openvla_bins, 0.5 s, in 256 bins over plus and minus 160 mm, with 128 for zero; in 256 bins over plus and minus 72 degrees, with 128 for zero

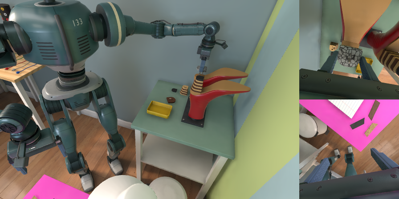R -353 208 562, -3 77 64, -84 32 -43, 110. L 299 -185 950, -3 77 64, -35 59 -72, 57. Base. Camera 731, 3 -77 -64

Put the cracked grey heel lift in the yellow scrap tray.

128 128 128 128 128 128 255 91 105 105 128 145 142 108 128 128 128
